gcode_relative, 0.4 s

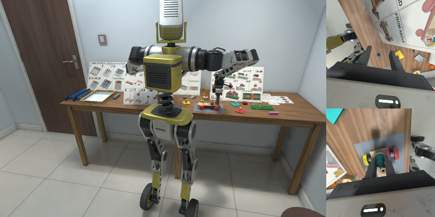R 460 -207 59, 1 -3 -100, -97 -24 0, 22. L 376 157 140, 0 0 -100, 96 -28 0, 51. Base. Camera -889 -400 643, 81 40 -44, 43 -90 -3

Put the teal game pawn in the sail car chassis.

T1 G91 G1 X0.0 Y0.0 Z0.0 A0.0 B0.0 C0.0 S33.3
